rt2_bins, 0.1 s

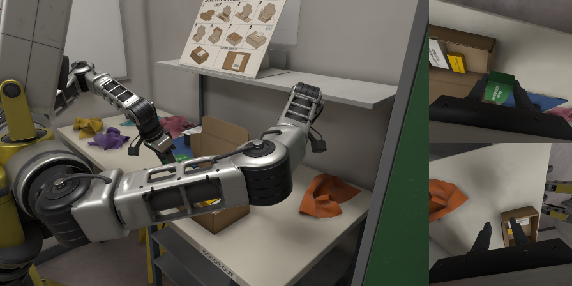R 532 -261 178, -3 24 -97, -100 -2 3, 40. L 425 80 109, 40 0 -92, 2 100 1, 51. Base. Camera -61 -666 550, 62 68 -39, 74 -68 0

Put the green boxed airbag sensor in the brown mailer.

0 128 128 128 128 128 128 162 129 110 125 128 128 129 155 128 128 128
